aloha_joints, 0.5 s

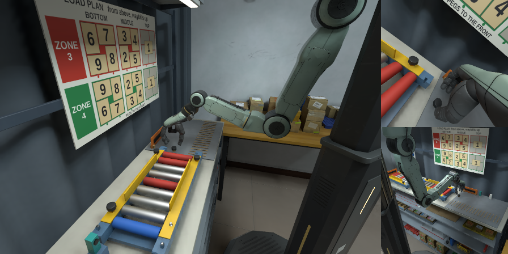R joints -44 8 100 3 -71 -5, 452 405 924, 0 0 -100, 65 76 0, 50, tips 19 21 149, 31 91 150, 8 91 150, -13 49 80. Torso joints 770. Base. Camera -343 676 1385, 83 -38 -41, -41 -91 2
[-0.773, 0.133, 1.747, 0.057, -1.235, -0.090, 0.43, 0.019, 0.021, 0.149, 0.031, 0.091, 0.150, 0.008, 0.091, 0.150, -0.013, 0.049, 0.080, 0.770, 0.000, 0.000, 0.000]

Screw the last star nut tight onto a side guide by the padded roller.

[-0.755, 0.129, 1.736, 0.086, -1.224, -0.136, 0.43, 0.019, 0.021, 0.149, 0.031, 0.090, 0.150, 0.008, 0.090, 0.150, -0.013, 0.049, 0.080, 0.770, 0.000, 0.000, 0.000]
